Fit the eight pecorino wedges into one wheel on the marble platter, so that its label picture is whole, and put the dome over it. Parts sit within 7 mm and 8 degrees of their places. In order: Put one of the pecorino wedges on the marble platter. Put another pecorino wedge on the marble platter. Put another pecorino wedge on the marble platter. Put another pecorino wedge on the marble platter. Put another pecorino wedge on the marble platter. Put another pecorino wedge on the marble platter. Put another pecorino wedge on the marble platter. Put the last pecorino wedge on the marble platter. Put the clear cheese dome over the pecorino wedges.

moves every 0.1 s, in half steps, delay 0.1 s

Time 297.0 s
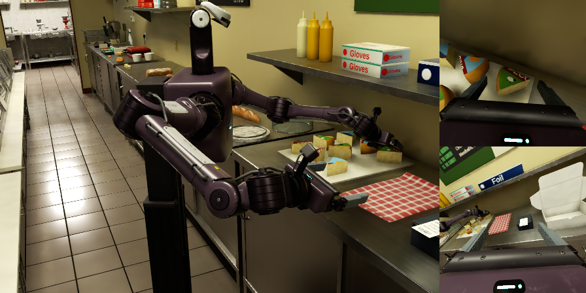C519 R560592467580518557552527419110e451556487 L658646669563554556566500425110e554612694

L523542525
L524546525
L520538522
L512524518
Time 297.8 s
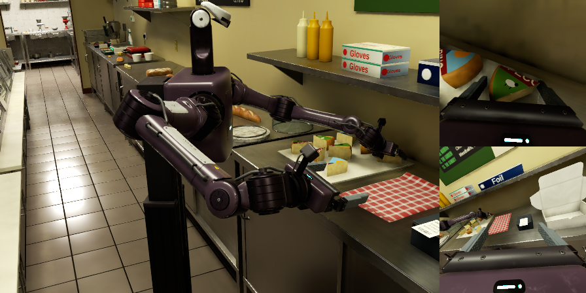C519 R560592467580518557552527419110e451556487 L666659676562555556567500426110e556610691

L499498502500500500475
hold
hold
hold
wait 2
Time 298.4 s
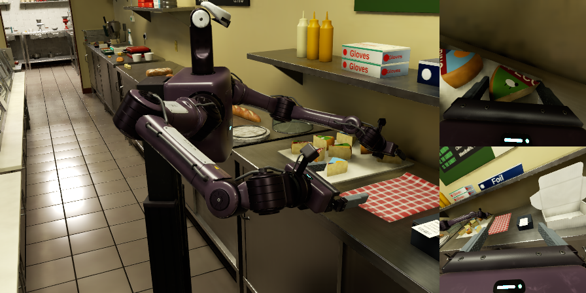C519 R560592467580518557552527419110e451556487 L666659676562555556567500426095e556610691

hold
hold
L497480503
L495458503
L488438509
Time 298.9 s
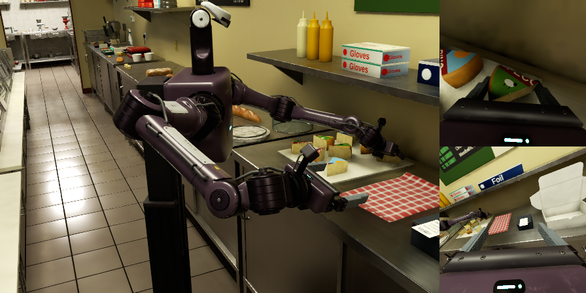C519 R560592467580518557552527419110e451556487 L665658676562555556567500426093e556610691

L473432517500498500500
L451442534
L432456549500496500500
L418474563500494500500
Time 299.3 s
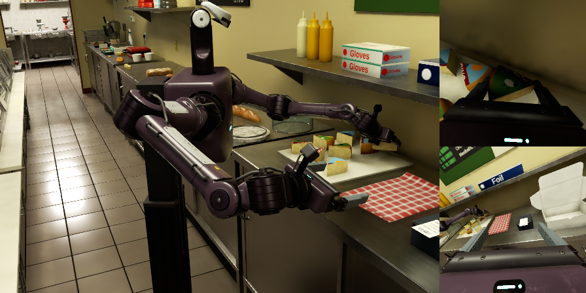C519 R560592467580518557552527419110e451556487 L660645679561555557568500426093e552611699

L414488564
L414494564502496500500
L414494564502494500500
L412496562500494500500
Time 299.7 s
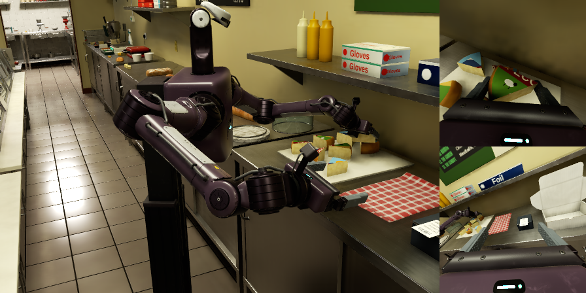C519 R560592468580518557552527419110e451556487 L642641693560554558570500428093e538618711

L412496562
L413496564500496500500
L413496564500494500500
L412498562500494502500
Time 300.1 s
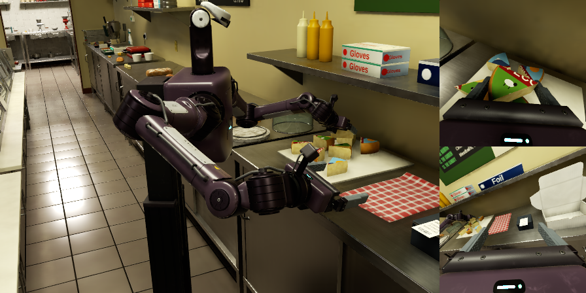C519 R560592468580518557552527419110e451556487 L621640708559554560572499431093e514624721

L414498562500494502500
L412500562500494500500
L413500564502494500500
L413498564
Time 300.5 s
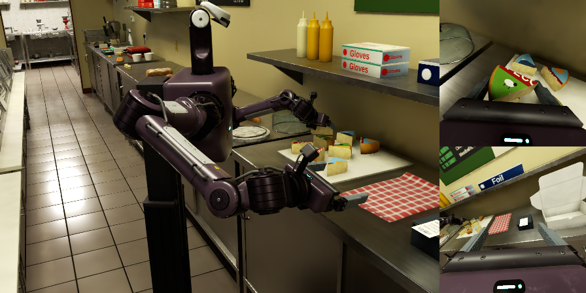C519 R560592468580518557552527419110e451556487 L604639720557555562574499433093e498626723

L414500562500494502500
L421502556
L430504550500496500500e414426519
L433502547500496500500e409428507
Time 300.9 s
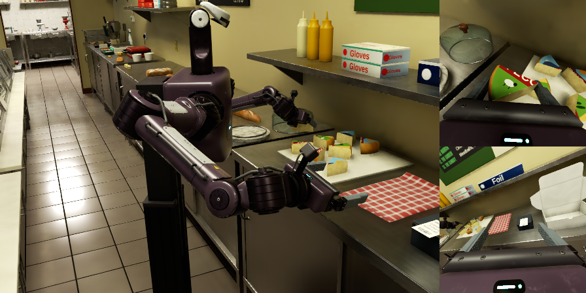C519 R560592468580518557552527419110e451557487 L586639733554554564576500435093e478616728

L428500550500496500500e400438487
L424498553500496500500e395454465
L419498558502496500500e392488433
L416498561502496500500e400516411
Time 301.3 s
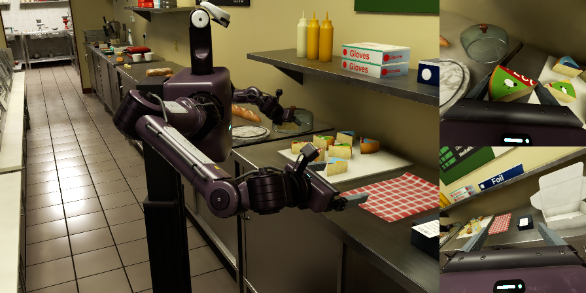C519 R560592468580518557552527419110e451557487 L571640744552555565578500437093e456603725

L414498562502496500500e416532399
L415498559500496500500e440544397
L414500562500496500500e461554396
L414504562500496500500e481558402
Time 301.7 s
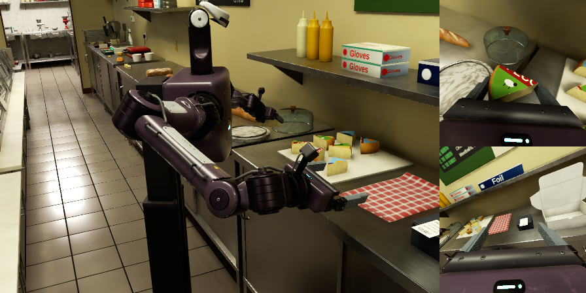C519 R559592468580518557552527419110e451557487 L552639757551554567580500440093e437610704

L416504561500494500500e498558414
L416502561500494500500e512556429
L416504561e524554445
L416504561500496500500e518536465
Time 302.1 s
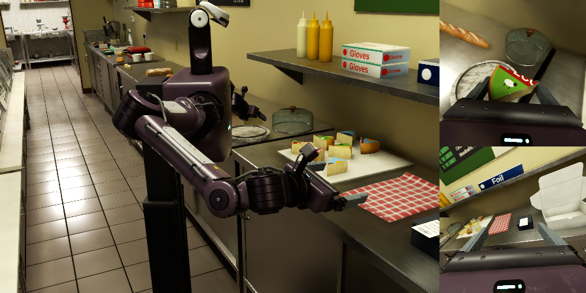C519 R559592468580518557552527419110e451556487 L533640771548554569582500442093e436623684

L419504558500494500500e505510485
L425502555e509512494
L436500544500496500500e510510498
L455500533e500500502
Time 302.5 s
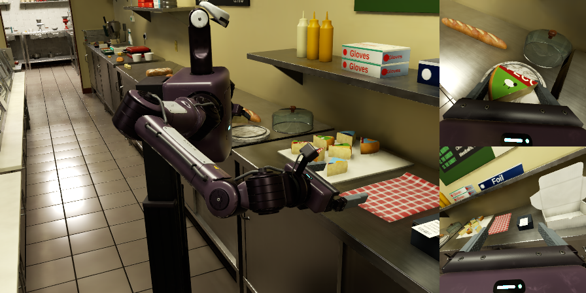C519 R559592468580518557552527419110e451557487 L515641784547554570583500444093e439628679

L474500521
L492500508
hold
hold
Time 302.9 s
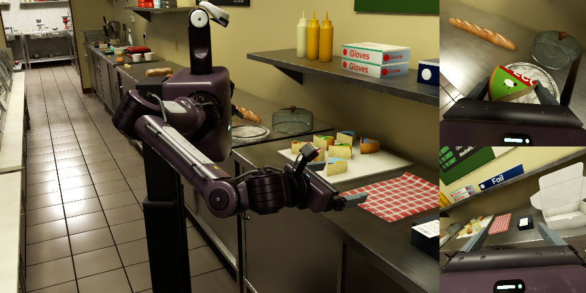C519 R559592468580518557552527419110e452556487 L509641788546554570584500446093e439628680

L498500500
hold
L507498511
L519496528
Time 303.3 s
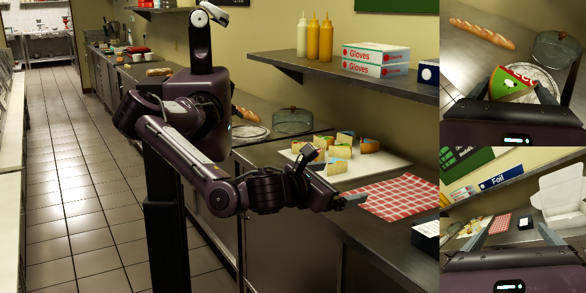C519 R559592468580518557552527419110e452556487 L509641788546554570584500446093e439628680

L526494539
L526494539
L520498530
L510506518
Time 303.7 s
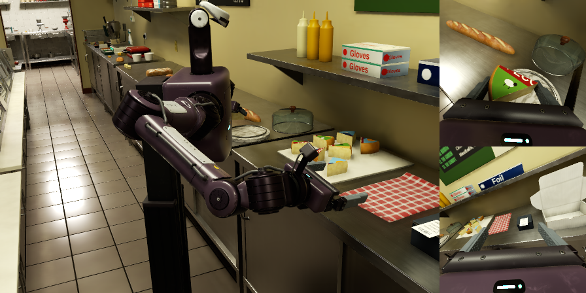C519 R559592468580518557552527419110e451556487 L515640796546555570584500445093e441627688

L504518509
L500532502
L500544500502502500500
L500554500e509520479
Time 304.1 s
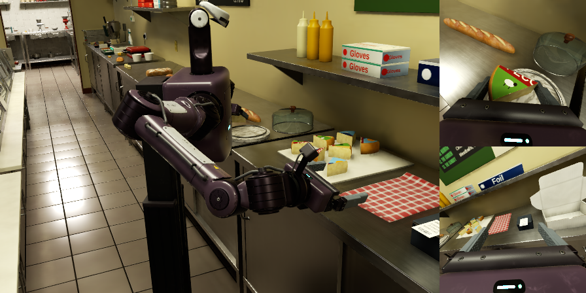C519 R559592468580518557552527419110e452556487 L516646798546554570584500445093e443628689

L498552500500500500500e512520483
L498538500
L500522500
L498510500
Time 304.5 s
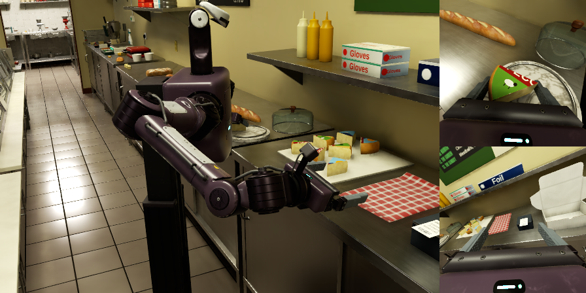C519 R560592468580518557552527419110e451557487 L516656798546554570583500445093e444632686

L498502500
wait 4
L500500500
hold
L500500500
hold
hold
L500500500500500500514
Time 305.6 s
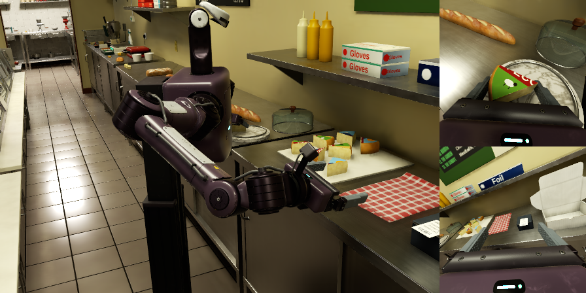C519 R559592468580518557552527419110e451557487 L516657798546554570583500445093e445632685

hold
hold
hold
hold
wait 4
